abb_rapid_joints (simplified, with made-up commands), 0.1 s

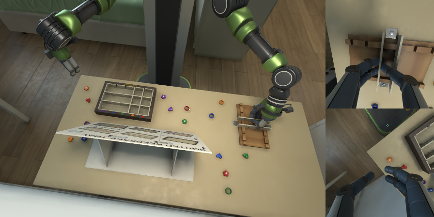R joints 20 -13 107 -40 -102 -83, 323 -380 114, -1 0 -100, 53 85 0, 22, tips 0 -20 146, 12 19 146, -12 19 146. L joints 38 -1 84 25 -57 132, 416 441 33, -10 0 -100, 100 -2 -10, 0, tips 0 8 144, 12 -7 147, -12 -7 146. Torso joints 761. Base. Camera 797 56 730, -48 -3 -88, -11 99 3
T_ROB_R: MoveAbsJ [19.6,-12.7,107.1,-39.8,-101.8,-83.3], v10, fine, tool0;
T_ROB_R: g_MoveTo 22.1;
T_ROB_R: Set_thumb [0.0,-20.1,145.7];
T_ROB_R: Set_index [11.5,19.1,146.4];
T_ROB_R: Set_middle [-11.5,19.1,146.4];
T_ROB_L: MoveAbsJ [37.6,-1.5,83.6,25.1,-56.6,132.3], v10, fine, tool0;
T_ROB_L: g_MoveTo 0.0;
T_ROB_L: Set_thumb [0.0,8.3,144.2];
T_ROB_L: Set_index [11.5,-6.6,146.7];
T_ROB_L: Set_middle [-11.5,-7.1,146.1];
Set_torso [761.3];
Set_base [0.0,0.0,0.0];

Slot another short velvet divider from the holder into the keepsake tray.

T_ROB_R: g_MoveTo 22.2;
T_ROB_R: Set_thumb [0.0,-19.6,145.7];
T_ROB_R: Set_index [11.5,19.2,146.4];
T_ROB_R: Set_middle [-11.5,19.2,146.4];
T_ROB_L: MoveAbsJ [37.7,-1.6,84.3,25.0,-57.2,132.5], v30, fine, tool0;
T_ROB_L: Set_thumb [0.0,-9.8,135.1];
T_ROB_L: Set_index [11.5,11.0,138.5];
T_ROB_L: Set_middle [-11.5,7.7,139.2];
Set_base [0.1,0.0,0.0];
